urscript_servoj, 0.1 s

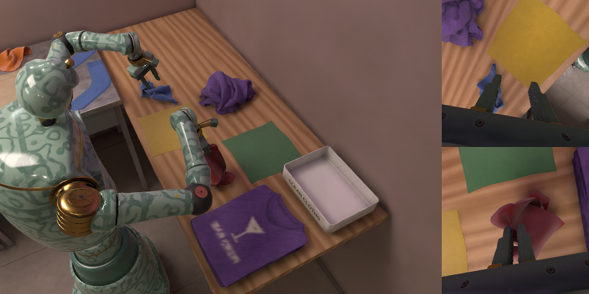R joints 76 13 -78 96 89 -116 115, 509 -9 948, 35 0 -94, 1 -100 0, 8. L joints 90 75 -74 123 116 -108 13, 438 343 1053, 26 1 -97, -90 -35 -25, 44. Torso joints 335. Base. Camera 198 -813 1984, 27 58 -77, 89 -45 -3
servoj([1.3232, 0.2294, -1.3546, 1.6777, 1.5512, -2.0297, 2.0061]) # right
rq_move(236) # right
servoj([1.5702, 1.3049, -1.2920, 2.1545, 2.0308, -1.8864, 0.2318]) # left
rq_move(154) # left
set_torso([0.335])
set_base([0.000, 0.000, 0.0000])

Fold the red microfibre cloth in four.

servoj([1.2889, 0.1758, -1.3740, 1.6201, 1.4809, -1.9889, 1.9895]) # right
rq_move(244) # right
